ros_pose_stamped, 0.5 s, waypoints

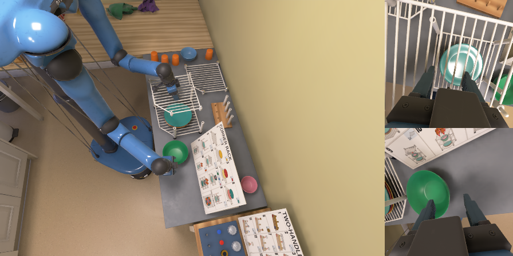R 410 -417 900, 27 27 -92, -4 -96 -29, 64. L 454 -21 1004, 25 4 -97, 14 -99 0, 61. Base. Camera 403 -724 1997, 11 43 -90, 99 -11 7
right_pose: {position: {x: 0.4102, y: -0.4173, z: 0.9003}, orientation: {x: -0.980, y: 0.041, z: -0.132, w: 0.143}}
right_gripper: {position: 0.0640}
left_pose: {position: {x: 0.4537, y: -0.0209, z: 1.0035}, orientation: {x: -0.989, y: -0.071, z: -0.128, w: 0.011}}
left_gripper: {position: 0.0612}
base: {forward: 0.0000, left: 0.0000, turn_left: 0.000}

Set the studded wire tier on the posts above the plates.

right_pose: {position: {x: 0.4102, y: -0.4169, z: 0.9003}, orientation: {x: -0.980, y: 0.041, z: -0.132, w: 0.144}}
left_pose: {position: {x: 0.4631, y: -0.0831, z: 0.9903}, orientation: {x: -0.989, y: -0.073, z: -0.128, w: 0.011}}
left_gripper: {position: 0.0515}
base: {forward: -0.0001, left: -0.0008, turn_left: -0.001}
